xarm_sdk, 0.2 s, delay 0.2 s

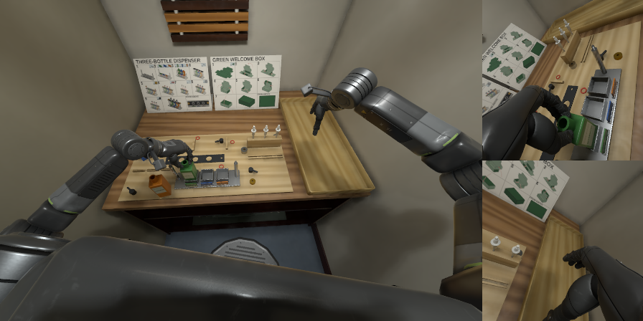R 569 -195 273, 0 0 -100, 100 -5 0, 96, tips 15 -12 123, 21 106 124, 4 106 125, -13 107 122, -28 104 102. L 389 288 151, 0 -3 -100, -84 54 -2, 17, tips 15 -29 124, 25 -61 126, 6 -61 125, -10 -43 56, -22 -42 51. Base. Camera 64 11 690, 56 8 -82, 15 -99 0
right.set_servo_cartesian([569.4, -194.5, 273.0, 180.0, 0.1, 87.0])
right.set_gripper_position(850)
right.move_thumb(15.0, -12.0, 123.1)
right.move_index(21.1, 105.7, 124.2)
right.move_middle(4.0, 106.3, 125.3)
right.move_ring(-12.5, 106.7, 121.6)
right.move_little(-28.1, 104.4, 102.2)
left.set_servo_cartesian([388.6, 288.3, 151.0, -179.1, -1.3, -122.9])
left.set_gripper_position(152)
left.move_thumb(15.1, -28.9, 124.2)
left.move_index(24.6, -60.8, 125.9)
left.move_middle(5.9, -61.2, 125.0)
left.move_ring(-9.8, -43.3, 55.6)
left.move_little(-22.0, -41.7, 51.2)
base.move(0.0, 0.0, 0.0)

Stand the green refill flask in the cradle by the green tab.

right.move_thumb(14.9, -12.0, 123.1)
left.set_servo_cartesian([389.4, 288.2, 149.6, -179.1, -1.3, -122.9])
left.set_gripper_position(194)
left.move_thumb(14.8, -26.4, 124.6)
left.move_index(24.9, -63.9, 126.2)
left.move_middle(6.0, -64.3, 125.5)
left.move_ring(-9.9, -43.6, 55.4)
left.move_little(-21.7, -41.7, 51.2)
base.move(0.0, -0.1, 0.0)
